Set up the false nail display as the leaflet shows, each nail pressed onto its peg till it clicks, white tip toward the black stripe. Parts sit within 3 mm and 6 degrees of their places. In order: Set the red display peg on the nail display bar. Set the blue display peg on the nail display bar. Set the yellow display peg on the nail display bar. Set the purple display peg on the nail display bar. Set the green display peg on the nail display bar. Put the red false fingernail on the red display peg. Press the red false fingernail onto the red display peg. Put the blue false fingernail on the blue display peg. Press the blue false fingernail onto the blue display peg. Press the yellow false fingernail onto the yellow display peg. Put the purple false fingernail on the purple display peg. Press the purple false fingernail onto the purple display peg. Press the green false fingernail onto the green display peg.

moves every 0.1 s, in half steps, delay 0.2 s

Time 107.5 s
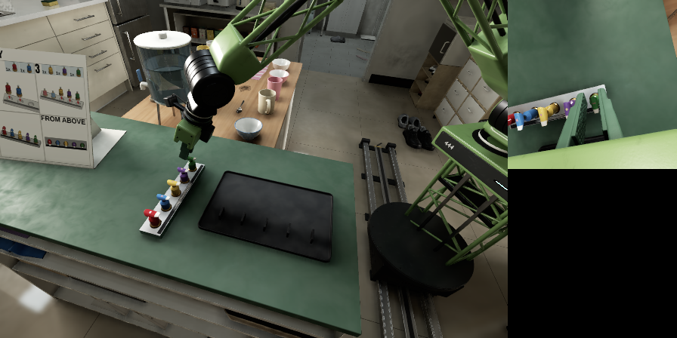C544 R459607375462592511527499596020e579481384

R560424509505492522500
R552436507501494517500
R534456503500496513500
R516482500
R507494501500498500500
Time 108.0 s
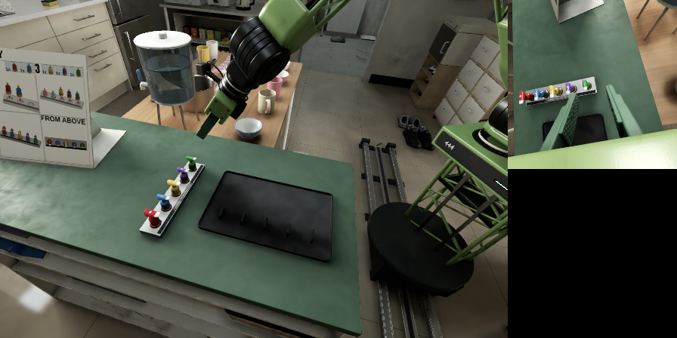C544 R474588378445583512522500598045e597461386

hold
hold
hold
hold
hold
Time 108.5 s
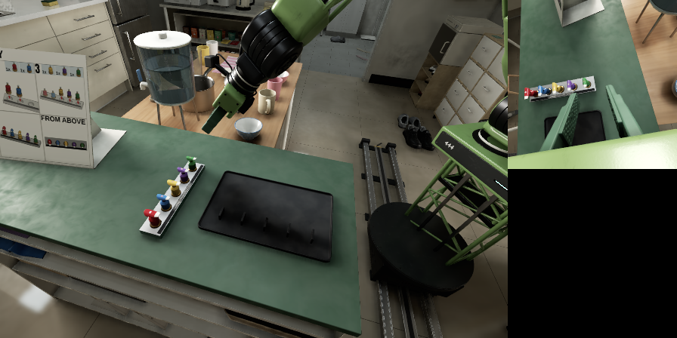C544 R475586378444582512521500598045e598460387

hold
hold
hold
hold
hold
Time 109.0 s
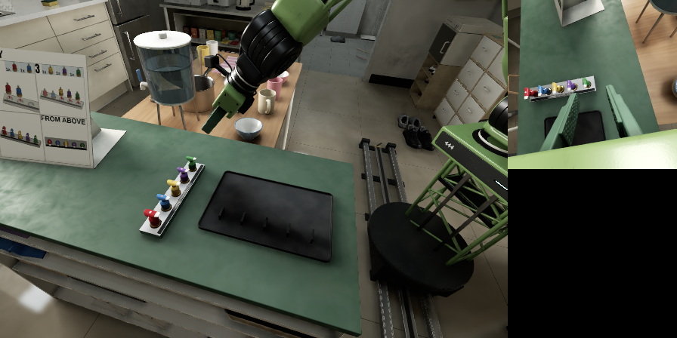C544 R475586378444582512521500598045e598460387

hold
hold
hold
hold
hold
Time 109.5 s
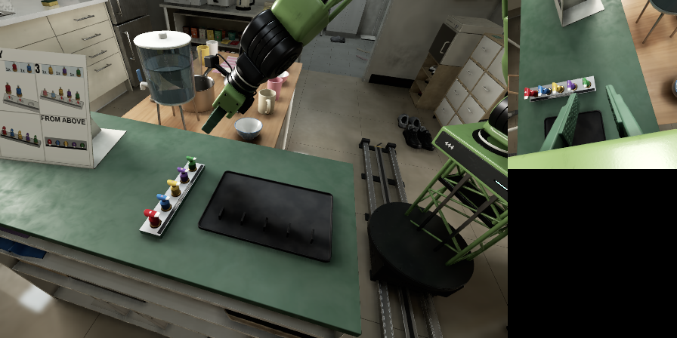C544 R475586378444582512521500598045e598460387

done
